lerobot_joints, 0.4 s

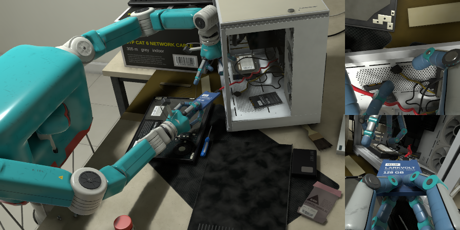R joints 74 -6 -80 63 116 23 68, 452 316 103, 39 92 6, 81 -31 -49, 7, tips 0 -10 122, 10 0 122, 0 10 122, -10 0 122. L joints 41 81 -20 96 83 -100 -9, 462 502 122, 7 3 -100, -86 50 -4, 36, tips 0 25 111, 96 0 109, 0 -25 111, -92 0 112. Torso joints 276. Camera 906 -751 936, -37 72 -59, 92 36 -14
{"right_j1.pos": 73.5, "right_j2.pos": -6.2, "right_j3.pos": -80.4, "right_j4.pos": 62.7, "right_j5.pos": 116.1, "right_j6.pos": 22.6, "right_j7.pos": 68.5, "right_grip.pos": 6, "right_thumb_x.pos": 0.0, "right_thumb_y.pos": -10.3, "right_thumb_z.pos": 121.8, "right_index_x.pos": 10.3, "right_index_y.pos": 0.0, "right_index_z.pos": 122.2, "right_middle_x.pos": 0.0, "right_middle_y.pos": 10.3, "right_middle_z.pos": 122.1, "right_ring_x.pos": -10.1, "right_ring_y.pos": 0.0, "right_ring_z.pos": 121.9, "left_j1.pos": 41.3, "left_j2.pos": 80.9, "left_j3.pos": -20.2, "left_j4.pos": 95.9, "left_j5.pos": 83.2, "left_j6.pos": -99.7, "left_j7.pos": -9.3, "left_grip.pos": 29, "left_thumb_x.pos": 0.0, "left_thumb_y.pos": 24.8, "left_thumb_z.pos": 111.4, "left_index_x.pos": 95.7, "left_index_y.pos": 0.0, "left_index_z.pos": 108.9, "left_middle_x.pos": 0.0, "left_middle_y.pos": -24.7, "left_middle_z.pos": 111.4, "left_ring_x.pos": -92.2, "left_ring_y.pos": 0.0, "left_ring_z.pos": 112.1, "t1.pos": 275.8}

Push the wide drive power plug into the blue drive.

{"right_j1.pos": 73.6, "right_j2.pos": -6.7, "right_j3.pos": -78.8, "right_j4.pos": 59.4, "right_j5.pos": 110.0, "right_j6.pos": 20.4, "right_j7.pos": 74.2, "right_grip.pos": 0, "right_thumb_x.pos": 0.0, "right_thumb_y.pos": 6.0, "right_thumb_z.pos": 111.6, "right_index_x.pos": -21.7, "right_index_y.pos": 3.0, "right_index_z.pos": 93.2, "right_middle_x.pos": 0.0, "right_middle_y.pos": -20.6, "right_middle_z.pos": 95.2, "right_ring_x.pos": 17.9, "right_ring_y.pos": 3.0, "right_ring_z.pos": 100.0, "left_j1.pos": 41.7, "left_j2.pos": 76.9, "left_j3.pos": -26.1, "left_j4.pos": 92.6, "left_j5.pos": 71.5, "left_j6.pos": -94.4, "left_j7.pos": -16.3, "left_grip.pos": 29, "left_thumb_x.pos": 0.0, "left_thumb_y.pos": 25.1, "left_thumb_z.pos": 112.1, "left_index_x.pos": 95.9, "left_index_y.pos": 0.0, "left_index_z.pos": 108.7, "left_middle_x.pos": 0.0, "left_middle_y.pos": -24.8, "left_middle_z.pos": 111.4, "left_ring_x.pos": -95.9, "left_ring_y.pos": 0.0, "left_ring_z.pos": 108.6, "t1.pos": 275.8}
